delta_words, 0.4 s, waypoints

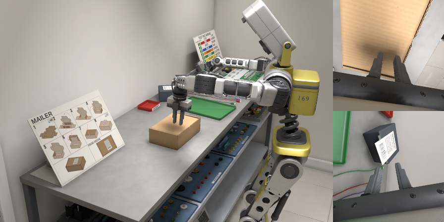R 151 706 2265, -85 52 10, -53 -85 -4, 30. L 57 737 1641, -6 100 3, 88 6 -48, 24. Base. Camera 1699, 0 38 92, 100 0 0

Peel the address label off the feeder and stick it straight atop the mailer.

R right 0 tipaway 0 L left 83 up 17 away 11 tipright 1 close 24
